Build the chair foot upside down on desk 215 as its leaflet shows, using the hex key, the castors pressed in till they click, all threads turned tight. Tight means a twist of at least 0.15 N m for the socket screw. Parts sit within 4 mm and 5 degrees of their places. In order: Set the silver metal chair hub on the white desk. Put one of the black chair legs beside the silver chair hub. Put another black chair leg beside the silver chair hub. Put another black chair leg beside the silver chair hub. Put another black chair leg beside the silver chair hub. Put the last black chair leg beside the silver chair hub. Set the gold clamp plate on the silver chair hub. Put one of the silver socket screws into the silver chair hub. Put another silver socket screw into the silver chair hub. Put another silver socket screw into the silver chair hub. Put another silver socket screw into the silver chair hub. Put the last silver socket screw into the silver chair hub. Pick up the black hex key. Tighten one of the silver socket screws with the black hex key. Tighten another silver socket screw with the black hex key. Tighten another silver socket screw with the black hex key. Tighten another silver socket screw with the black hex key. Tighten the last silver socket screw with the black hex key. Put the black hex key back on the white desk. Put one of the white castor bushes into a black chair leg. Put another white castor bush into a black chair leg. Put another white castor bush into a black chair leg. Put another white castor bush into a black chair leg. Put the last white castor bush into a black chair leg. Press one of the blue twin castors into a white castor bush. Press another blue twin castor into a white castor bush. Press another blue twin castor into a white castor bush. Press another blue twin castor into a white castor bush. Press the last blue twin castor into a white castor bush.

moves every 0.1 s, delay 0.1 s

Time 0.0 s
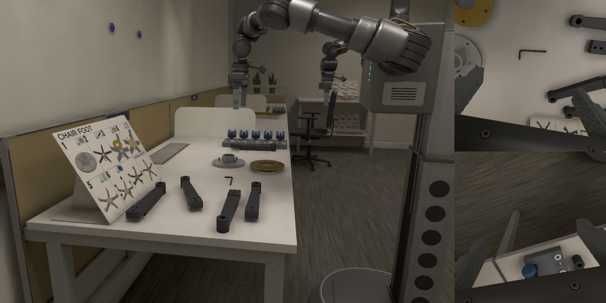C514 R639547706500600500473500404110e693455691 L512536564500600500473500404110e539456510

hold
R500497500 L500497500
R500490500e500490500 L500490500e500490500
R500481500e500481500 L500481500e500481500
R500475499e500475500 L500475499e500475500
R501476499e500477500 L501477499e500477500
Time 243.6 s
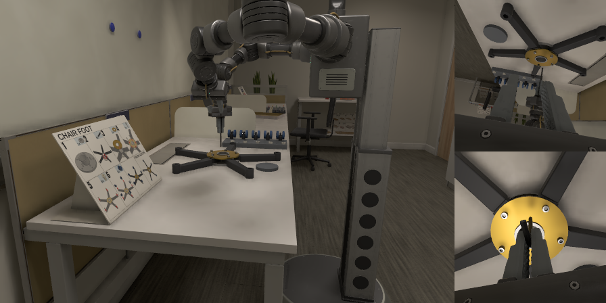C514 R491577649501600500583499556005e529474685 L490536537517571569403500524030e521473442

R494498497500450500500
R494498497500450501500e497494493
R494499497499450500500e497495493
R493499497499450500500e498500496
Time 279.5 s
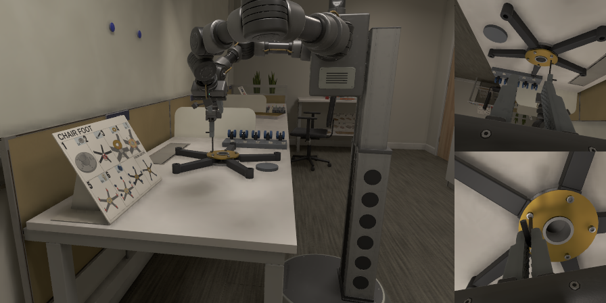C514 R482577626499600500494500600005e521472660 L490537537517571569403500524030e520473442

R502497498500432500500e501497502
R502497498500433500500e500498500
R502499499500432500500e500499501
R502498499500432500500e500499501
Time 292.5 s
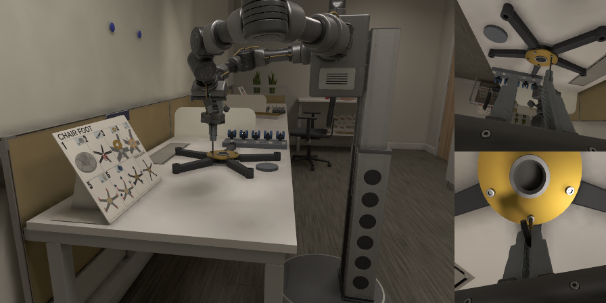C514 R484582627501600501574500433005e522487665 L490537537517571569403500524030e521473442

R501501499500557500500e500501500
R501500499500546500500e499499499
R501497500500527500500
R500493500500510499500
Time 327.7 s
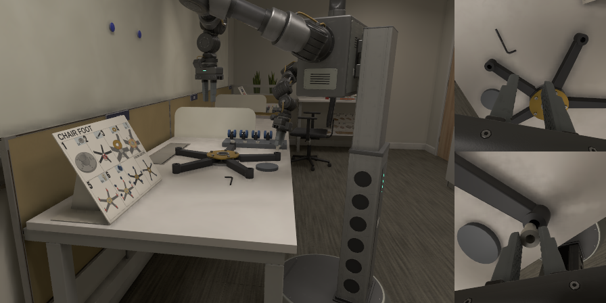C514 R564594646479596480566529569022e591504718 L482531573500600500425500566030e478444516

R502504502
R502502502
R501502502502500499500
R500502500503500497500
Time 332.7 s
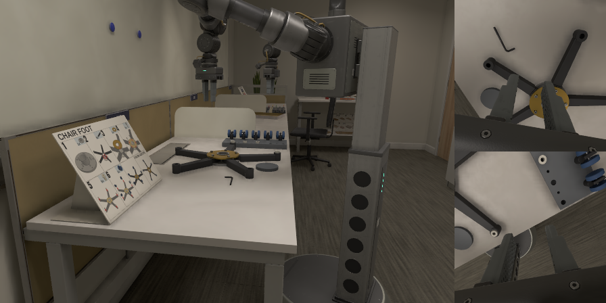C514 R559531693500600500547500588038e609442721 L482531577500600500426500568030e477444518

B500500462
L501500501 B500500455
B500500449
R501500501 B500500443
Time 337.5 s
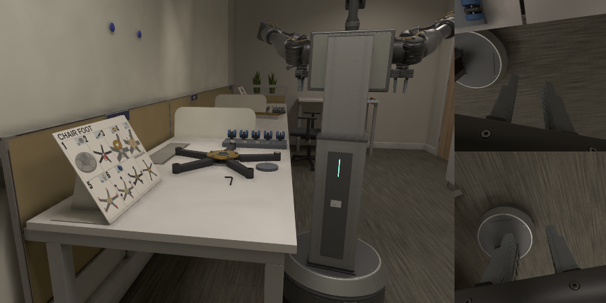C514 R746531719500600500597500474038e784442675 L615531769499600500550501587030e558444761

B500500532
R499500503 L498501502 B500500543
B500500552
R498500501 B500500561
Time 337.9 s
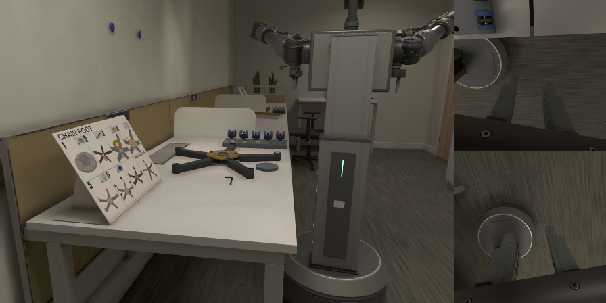C514 R738531729500600500599500484038e781442686 L602531765499600500541500591030e548444754

R498499499 B500500568
L499499498 B500500576
B500500579
B500500583
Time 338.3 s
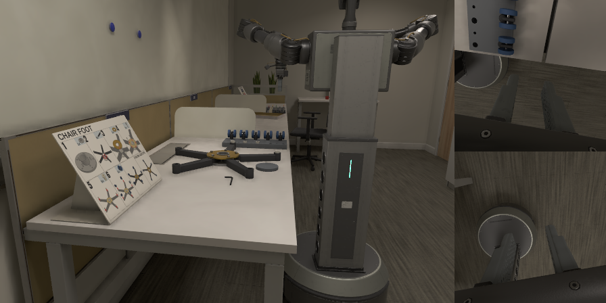C514 R717531746500600500600500504038e769442712 L578531754500600500522500598030e528444734

B500500583
L500500499 B500500583
B500500579
B500500575
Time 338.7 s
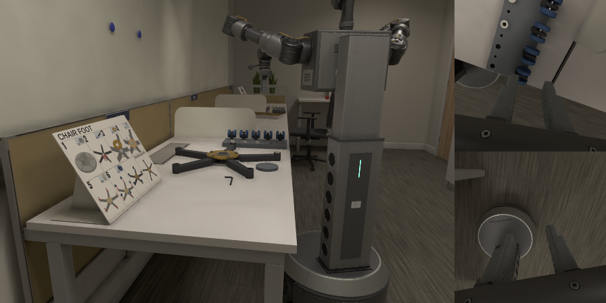C514 R689531762500600500596500527038e747442740 L551531736500600500498500600030e508444704

B500500569
B500500563
B500500555
B500500546
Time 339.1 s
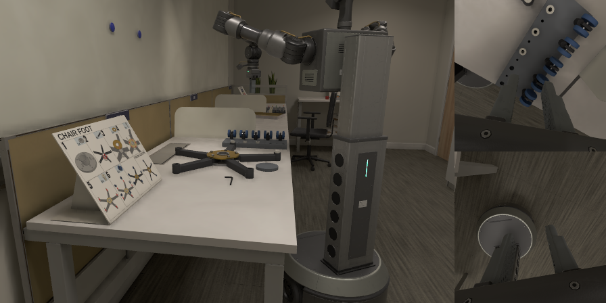C514 R664531769500600500589500545038e724442760 L534531717500600500479500598030e497444676

B500500534
R502500500 L501499501 B500500523
B500500511
R503500500 L502500502
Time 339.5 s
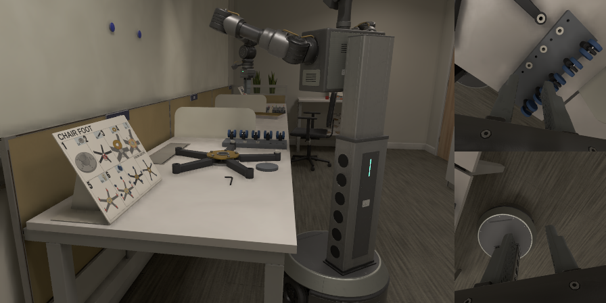C514 R652530770500600500584500553038e711442768 L527531707500600500470500595030e494444660

R502500500 L502500501
hold
hold
hold
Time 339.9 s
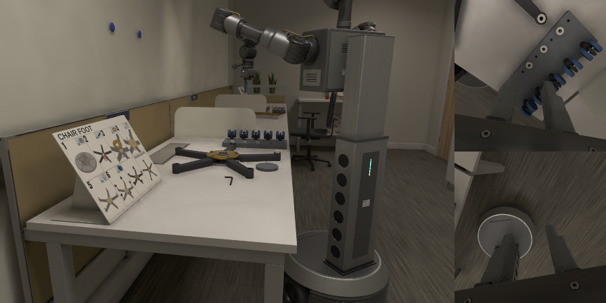C514 R653531770500600500584500554038e711442768 L528531707500600500470500595030e494444660

L495515503500498500508e500505504
L491532508500496500500e498515509
L485550512500493500500e495529514
L482558515500492500500e494538516
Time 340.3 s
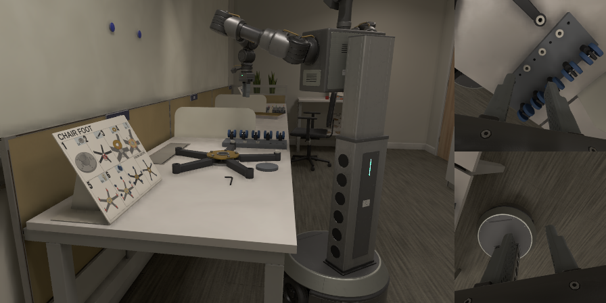C514 R653530770500600501584500553038e711443768 L526538709500600500467500594038e494446661

L480565515501491500500e495543516
L480566515501492500500
L480566515501491500500
L480565515501491500500
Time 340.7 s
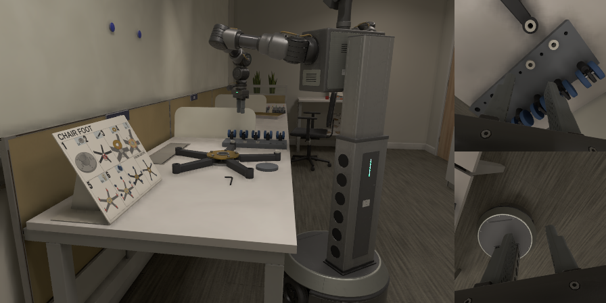C514 R652531770500600500584500553038e711442768 L519562714500600499457501590038e492461668

L480565515501491501500
L480564515501492501500e508542516
L483556513501493501500
L486546511501494500500
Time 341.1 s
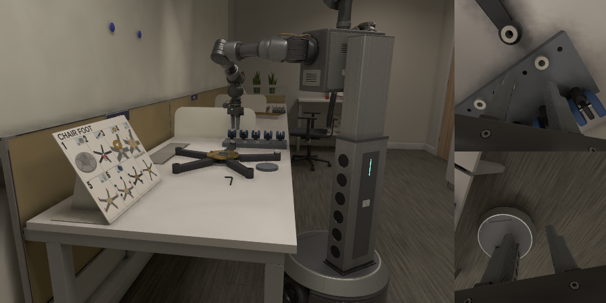C514 R652531770500600500584500553038e711442768 L511587720500600499447501585038e494478674

L492527507501496500500
L497511503
hold
L500500500
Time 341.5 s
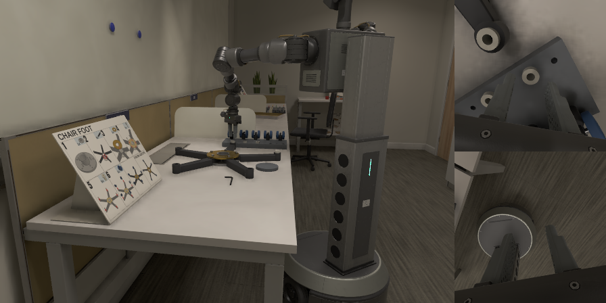C514 R652531770500600500584500553038e711443768 L508596722500600500443500582038e496487677

hold
hold
L500507500
L499514500
L499518500
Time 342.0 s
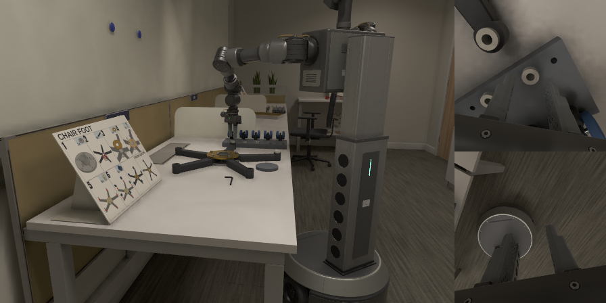C514 R653531770500600500584500553038e711443768 L508597722500600500443500582038e496487677

L499516501
L500510501
L501506500
hold
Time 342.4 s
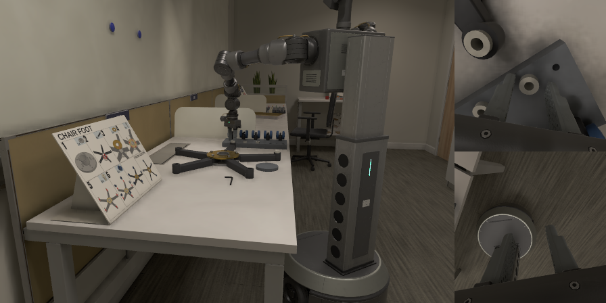C514 R652531770500600500584500553038e711443768 L508603722500600500443500582038e497492678

hold
L500500500
L500500500500500500462
hold
hold
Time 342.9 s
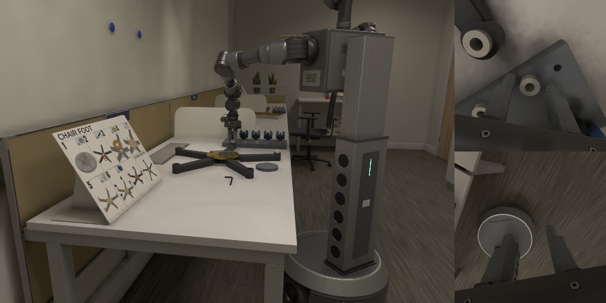C514 R653531770500600500584500553038e711443768 L508603722500600500443500582038e498492678

hold
hold
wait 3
L500485500
L498472498
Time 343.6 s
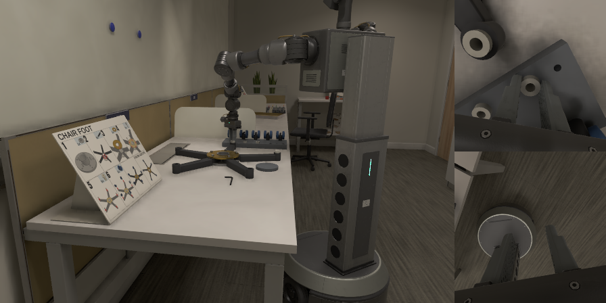C514 R653531770500600500584500553038e711443768 L508603722500600500443500582023e498492678

L488469491501499501500
L475478481502499502500
L459488469504498503500
L446493460505498504500e473498444
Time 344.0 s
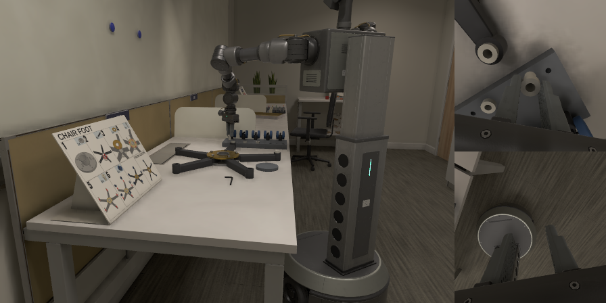C514 R653531770500600500584500553038e711443768 L503593718498600502442497582023e493486672

L439496455505498504500e474504434
L439497454506498505500e479503435
L439498454506497505500
L439497455506497505500
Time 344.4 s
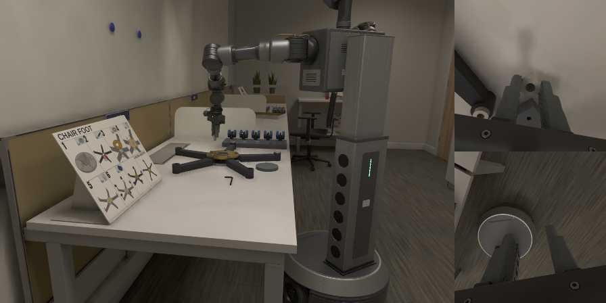C514 R652530770500600500584500554038e711442768 L480592702493599509441488580023e484486650

L438498455506497505500
L439498455506498505500
L440498455506498505500
L440497455506497504500
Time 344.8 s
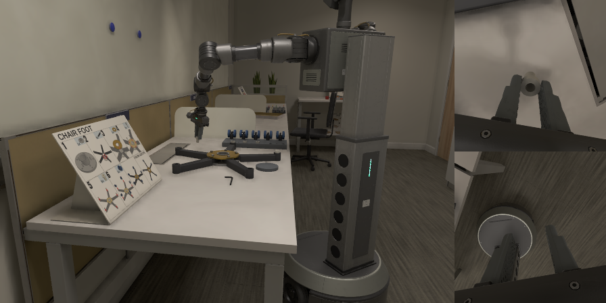C514 R653531770500600500585500553038e711442768 L457591685486598516439479576023e480485629

L446497460505497504500
L455497467504498504500
L473499480503499503500
L489499492
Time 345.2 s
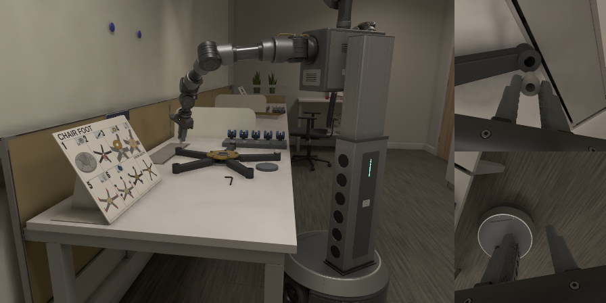C514 R652530770500600500584500553038e711442768 L438590671481596522438471573023e481486616

hold
hold
hold
L499508501499500501500
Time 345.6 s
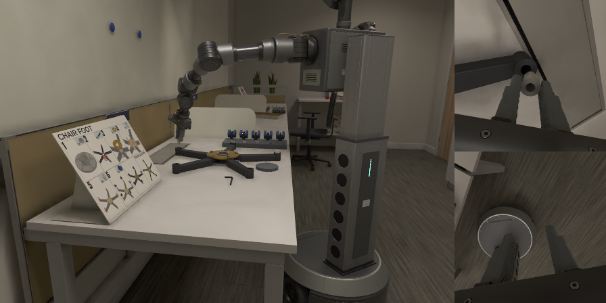C514 R653531770500600500584500553038e711442768 L436590670480595523438470572023e481486615

L498514502
L499515502499500501500
L500508501
L501504498
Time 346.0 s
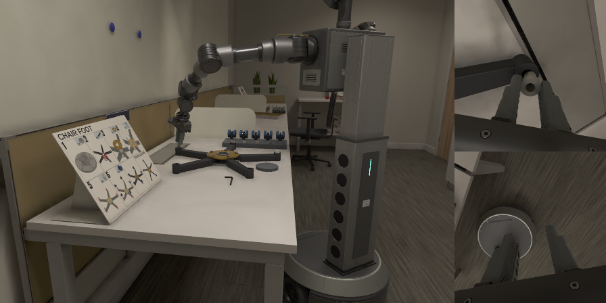C514 R652531770500600500584500553038e711442768 L436594671480595522438470573023e481488617

L502502497
L502502498499500499500
L501502500497500497500
L499503501492500493500
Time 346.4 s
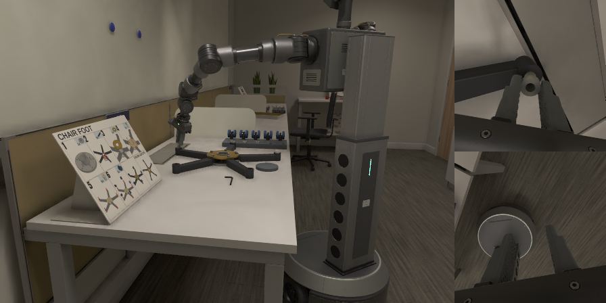C514 R653530770500600500584500553038e711442768 L436595670480596521438471573023e481489617

L498504502487500490500
L497504502484500488500
L498504503485500488500
L499502502490499492500
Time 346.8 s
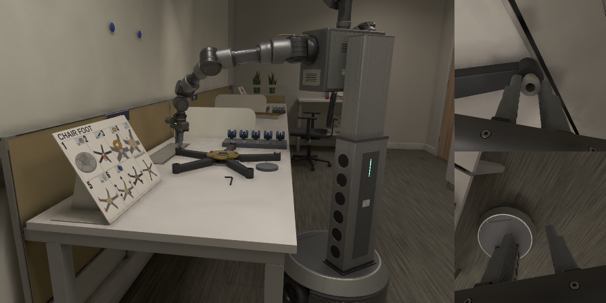C514 R653531770500600500585500553038e711442768 L436597671493600505436491576023e481491632

L500500501
hold
L500499500
hold
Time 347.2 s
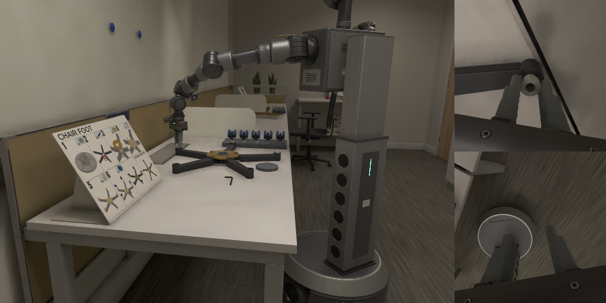C514 R652531770500600500584500554038e711442768 L435597671498600499435499576023e483495644

L500502501
L500507501
L500509500
L500508500
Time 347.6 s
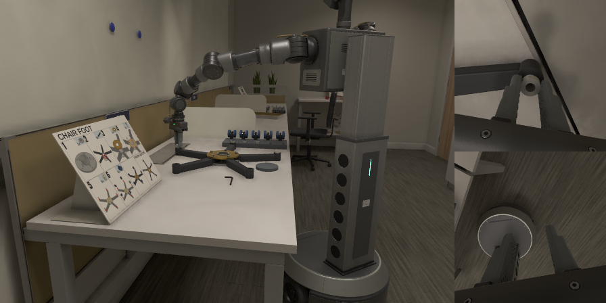C514 R653531770500600500584500554038e711442768 L435599671498600499435500576023e484495644

L500504500500501500515
hold
hold
hold
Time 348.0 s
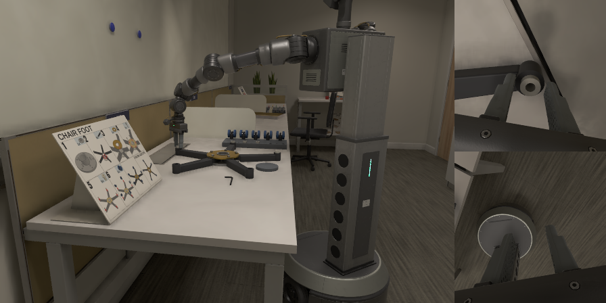C514 R652531770500600500584500553038e711442768 L435600671498600499435499576038e484497645

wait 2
L500494500
L501489500
L503485502500499500500
L509486504
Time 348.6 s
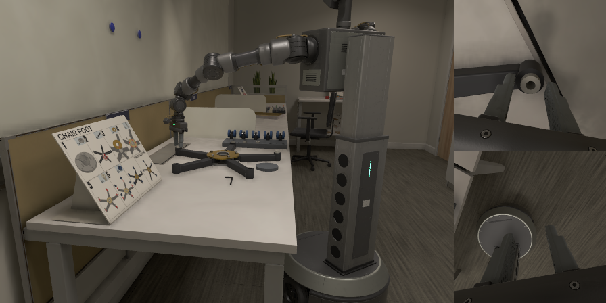C514 R652531770500600500584500553038e711442768 L435598671498600499435500576038e484496644

L528487515500498500500
L547489525500497500500
L561491533500496499500
L565495534500496499500
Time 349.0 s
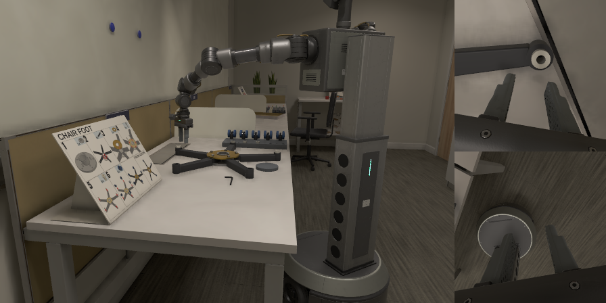C514 R652531770500600500584500553038e711442768 L445594676498600499434499575038e482490639

L567499535500496499500
L567501535501496499500e502500514
L566500535501496499500
L565499535500496499500
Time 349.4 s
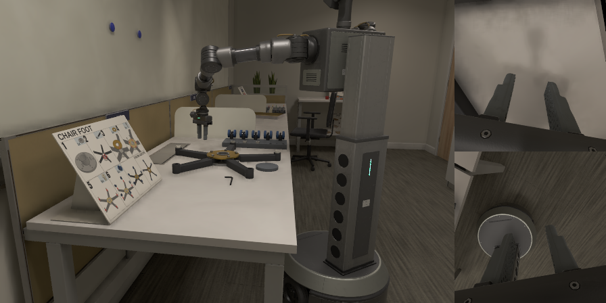C514 R653531770500600500585500553038e711442768 L469593689498600499430499571038e482489640

L566500535500496499500
L567500536500496499500e511505538
L567500535500496499500
L565500535500496499500
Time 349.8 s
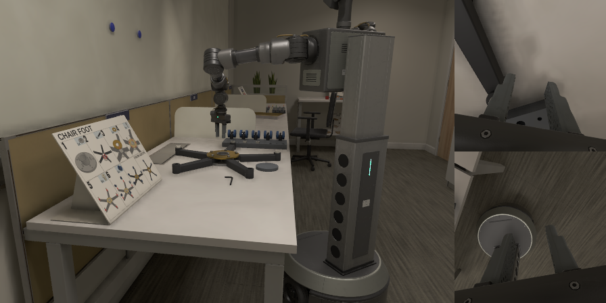C514 R653531770500600500584500553038e711442768 L494592702499600500426499567038e485490652

L564502534500496499500
L559504531500496500500
L548508524
L533511517500498500500e517509525
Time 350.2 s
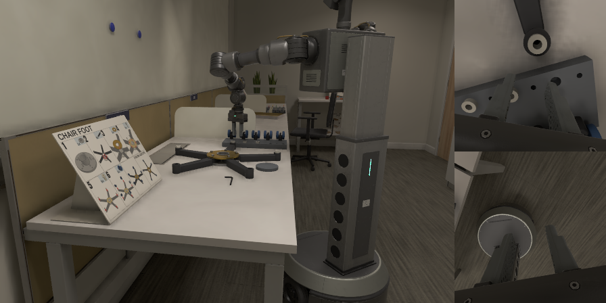C514 R653530770500600500584500553038e711443768 L518593715500600500422500563038e492494669

L517509509e510505514
L506505503
hold
hold
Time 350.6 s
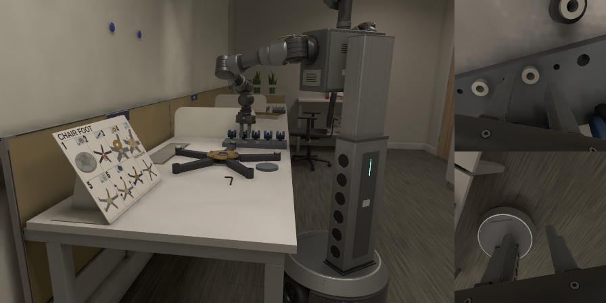C514 R653531770500600500584500554038e711443768 L527596719499600500421500562038e497497676

hold
L500507500
L499514499
L499518499
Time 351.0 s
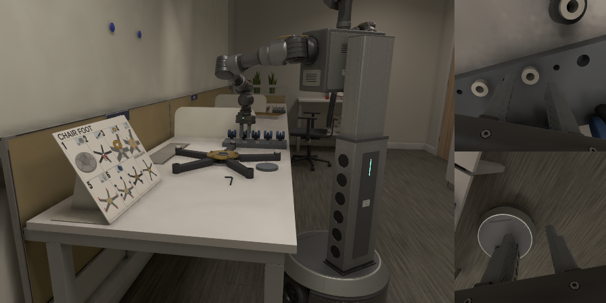C514 R653531770500600500584500554038e711443768 L527597719500600500421500562038e497497676

L499516500
L500511500501500500500
L500506500
hold
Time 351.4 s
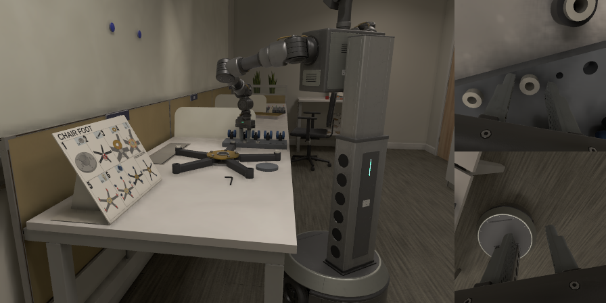C514 R652531770500600500584500553038e711443768 L527603719500600500421500562038e499501676

hold
hold
L501500500500500500462
hold
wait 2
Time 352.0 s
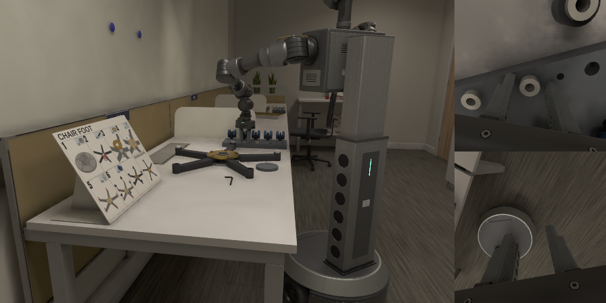C514 R653531770500600500584500553038e711443768 L527603719500600500421500562037e499502676

hold
hold
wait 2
L500485500
L499471499
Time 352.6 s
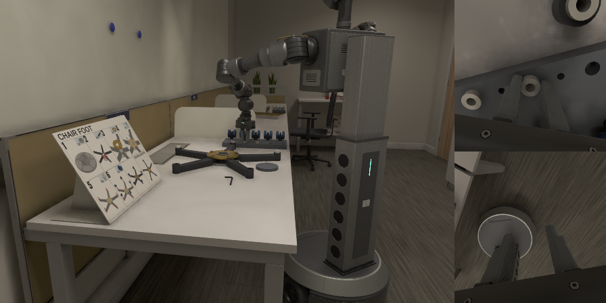C514 R653531770500600500584500553038e711443768 L527603719500600500421500562022e499502676

L497462497
L494465490500501500500
L484470473501502501500e480475473
L472476455502503501500e472480451
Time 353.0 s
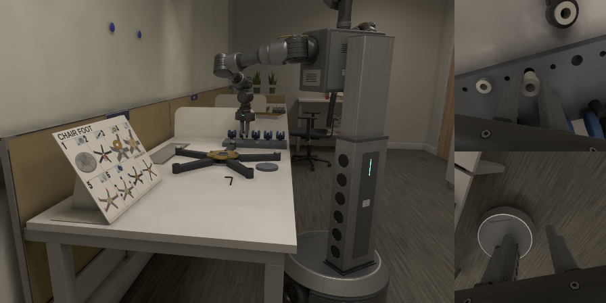C514 R653531770500600500584500553038e711443768 L525590717499600501422499562022e495495674

L464485442503503502500e469485435
L462493439503504502500e473491429
L462499438503504502500
L463500439503504502500
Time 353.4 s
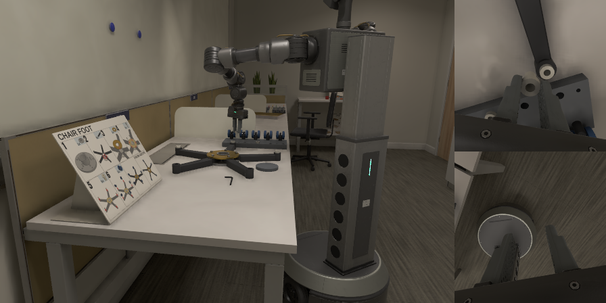C514 R652531770500600500584500554038e711443768 L512585696497600505425494566022e485488652

L463500439503504503500
L463500439503504503500
L462500438502504503500
L462500438503504503500
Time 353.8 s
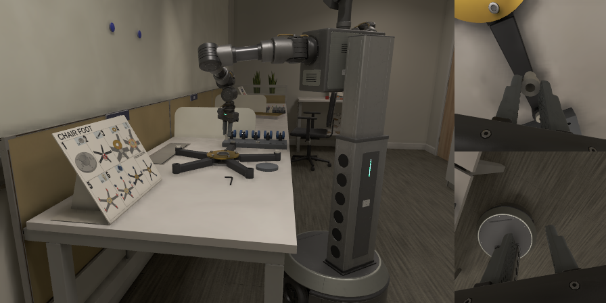C514 R653531770500600500585500553038e711442768 L498585673494599509429489569022e480487622

L462500439503504503500
L462500439503504503500
L462499439503504503500
L462499439503504503500
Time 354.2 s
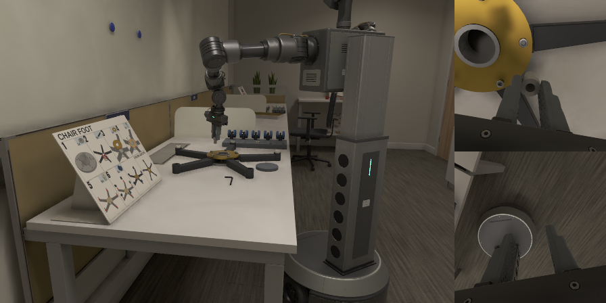C514 R652531770500600500584500553038e711442768 L484585650491599513433485572022e485484593

Re499500500 L462499439503504503500e529491446
L462500439503504503500e528492453
L462500439503504503500e526493460
L462500438503504504500e523493468
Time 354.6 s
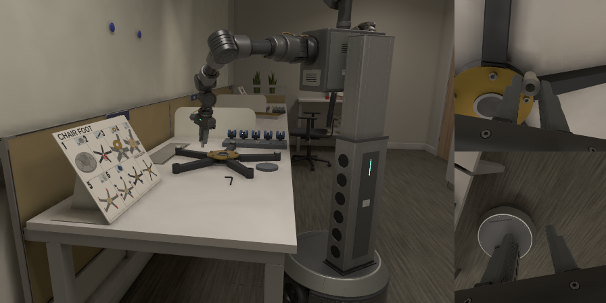C514 R653531770500600500584500553038e711442768 L469585627489598518437479575022e496480572

L462500438503504504500e520495475
L463500439503503504500e516497483
L464502442502503503500e509500490
L467505446502503503500
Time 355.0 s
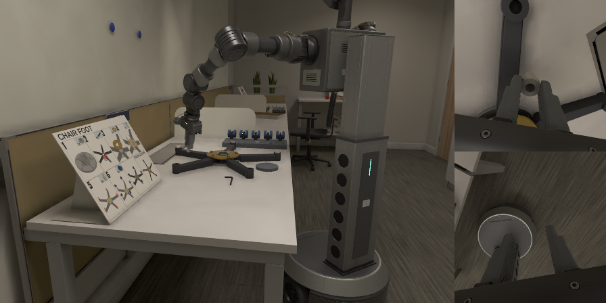C514 R653530770500600500584500553038e711442768 L455585604485596522442473577022e503478562

L475511460501503503500
L483515473
L492512488
hold
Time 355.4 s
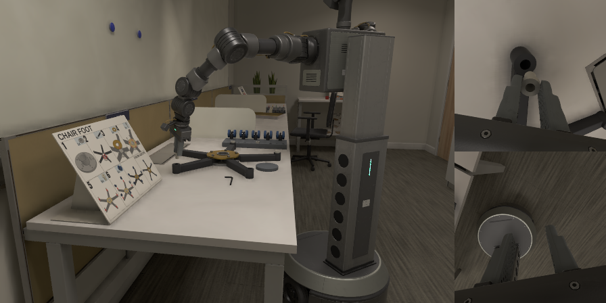C514 R652530770500600500584500553038e711442768 L446590590483596524445471579022e503479562

hold
hold
L500499500501500500500
L500500500
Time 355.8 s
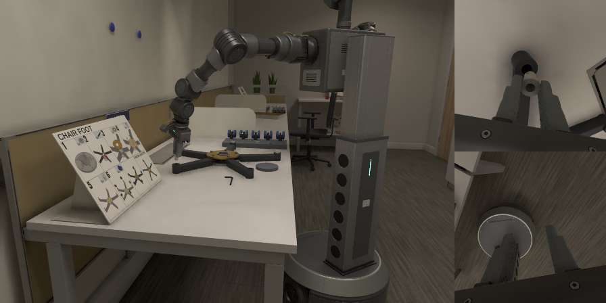C514 R653531770500600500584500553038e711442768 L446590590483596524445471579022e503480563

hold
hold
L499507501
L497514502
